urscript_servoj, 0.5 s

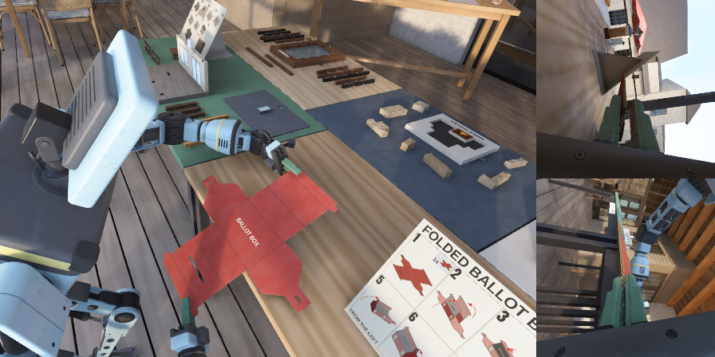R joints 50 48 -50 108 -30 51 -44, 367 -75 731, -9 99 13, -40 -16 90, 3. L joints 104 48 -71 68 -9 45 -27, 712 224 911, 45 -89 4, -33 -13 93, 13. Torso joints 270. Base. Camera 439 -575 1587, 17 75 -64, 98 -16 8
servoj([0.8695, 0.8356, -0.8693, 1.8844, -0.5288, 0.8957, -0.7595]) # right
rq_move(249) # right
servoj([1.8126, 0.8341, -1.2336, 1.1951, -0.1535, 0.7806, -0.4634]) # left
rq_move(226) # left
set_torso([0.270])
set_base([0.000, 0.000, 0.0000])

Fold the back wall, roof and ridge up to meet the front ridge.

servoj([0.9196, 0.8926, -0.8949, 1.9713, -0.5237, 0.8152, -0.6031]) # right
rq_move(255) # right
servoj([1.8102, 0.8357, -1.2176, 1.2021, -0.1675, 0.7801, -0.5077]) # left
rq_move(254) # left
set_base([0.000, 0.000, 0.0001])
